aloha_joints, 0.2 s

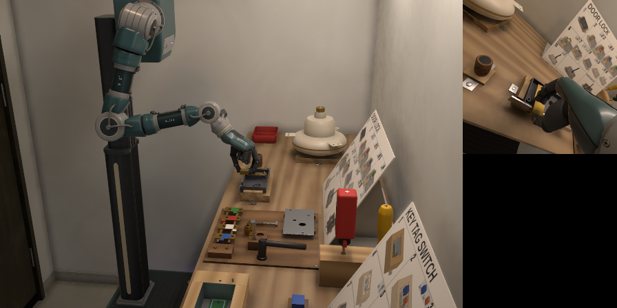R joints -19 12 -3 120 -2 -63 13, 401 -200 51, 4 -6 -100, 100 -7 4, 24, tips 14 29 124, 23 67 126, 6 69 125, -10 43 56, -22 42 51. Torso joints 890. Base. Camera 612 -1783 693, -15 93 -35, 99 15 -2
[-0.327, 0.208, -0.045, 2.101, -0.028, -1.093, 0.233, 0.25, 0.014, 0.029, 0.124, 0.023, 0.067, 0.126, 0.006, 0.069, 0.125, -0.010, 0.043, 0.056, -0.022, 0.042, 0.051, 0.890, 0.000, 0.000, 0.000]

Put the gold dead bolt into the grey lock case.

[-0.337, 0.238, -0.022, 2.083, 0.070, -1.054, 0.223, 0.10, 0.017, 0.056, 0.114, 0.022, 0.051, 0.121, 0.005, 0.056, 0.120, -0.010, 0.044, 0.056, -0.022, 0.042, 0.051, 0.890, 0.000, 0.000, 0.000]
